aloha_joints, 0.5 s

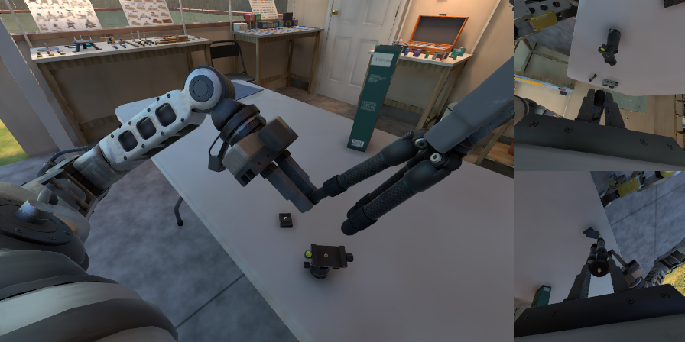R joints 107 19 -63 97 -65 97 -156, 347 24 318, -3 37 -93, -90 40 19, 33. L joints 30 60 -13 129 112 -76 -33, 337 141 179, 6 -81 -58, 100 8 -1, 19. Torso joints 262. Base. Camera 108 54 408, 62 49 -61, 62 -79 0
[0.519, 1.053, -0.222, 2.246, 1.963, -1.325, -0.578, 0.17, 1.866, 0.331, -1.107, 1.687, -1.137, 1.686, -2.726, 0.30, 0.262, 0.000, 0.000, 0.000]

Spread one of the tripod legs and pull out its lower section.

[0.533, 1.205, -0.176, 2.199, 2.001, -1.495, -0.644, 0.14, 1.869, 0.330, -1.107, 1.684, -1.136, 1.692, -2.726, 0.23, 0.262, 0.000, 0.000, 0.000]
